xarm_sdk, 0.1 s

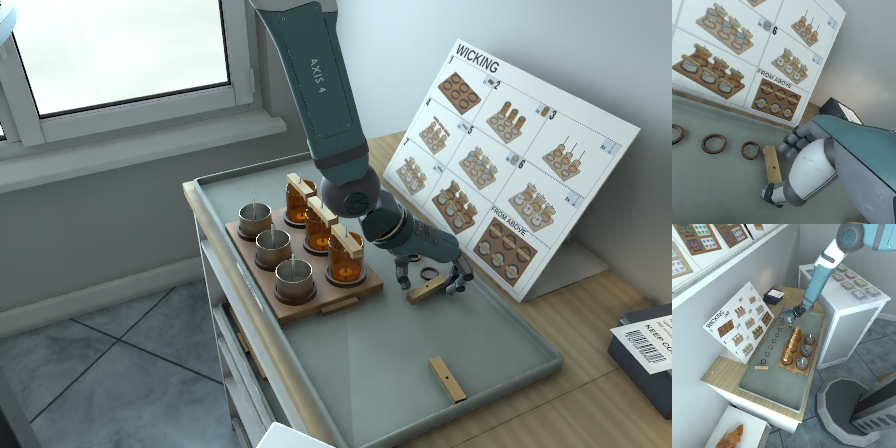R 652 52 34, 6 16 -99, 99 -16 3, 51, tips 15 14 125, 21 80 125, 4 81 125. Camera 426 -598 627, 11 81 -58, 99 -13 0
arm.set_servo_cartesian([652.4, 51.8, 33.9, 178.0, -9.4, 81.3])
arm.set_gripper_position(455)
arm.move_thumb(15.0, 13.8, 124.6)
arm.move_index(21.2, 79.9, 125.4)
arm.move_middle(3.8, 80.5, 125.4)

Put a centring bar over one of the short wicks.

arm.set_servo_cartesian([652.5, 51.8, 26.8, 177.9, -9.2, 81.5])
arm.set_gripper_position(461)
arm.move_thumb(15.0, 13.0, 124.6)
arm.move_index(21.1, 79.6, 125.4)
arm.move_middle(3.8, 80.8, 125.4)
